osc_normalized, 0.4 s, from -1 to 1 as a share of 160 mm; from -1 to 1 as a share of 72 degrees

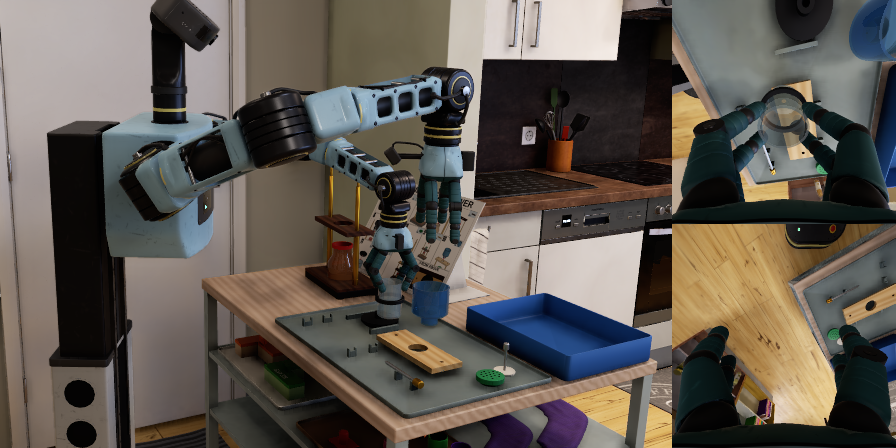R 527 -245 1209, 0 1 -100, 0 100 1, 112, tips 19 -66 131, 19 66 131, -19 66 131, -19 -66 131. L 501 187 971, 0 1 -100, 96 27 0, 35, tips 19 25 131, 19 -26 131, -19 -26 131, -19 25 131. Base. Camera 322 -1510 1509, 3 97 -23, 100 -3 3

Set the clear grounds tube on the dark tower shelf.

[-0.011, 0.078, 0.021, -0.008, -0.001, 0.000, -1.00, 0.000, 0.000, 0.000, 0.000, 0.000, 0.000, 0.000, 0.000, 0.000, 0.000, 0.000, 0.000, -0.009, 0.062, -0.008, -0.008, -0.001, 0.000, 0.63, 0.000, 0.000, 0.000, 0.000, 0.000, 0.000, 0.000, 0.000, 0.000, 0.000, 0.000, 0.000, -0.013, 0.320, 0.118]
